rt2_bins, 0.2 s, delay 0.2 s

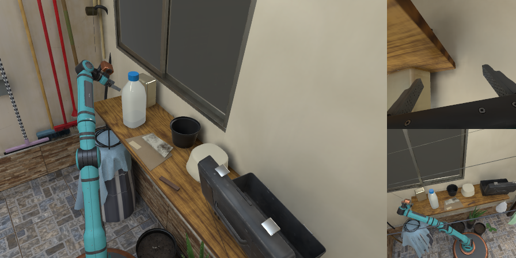R 921 172 1267, 45 -64 -62, 78 62 -8, 110. Camera -569 -416 2133, 80 2 -60, 11 -99 11

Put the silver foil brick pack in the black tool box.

0 128 128 128 128 128 128 0
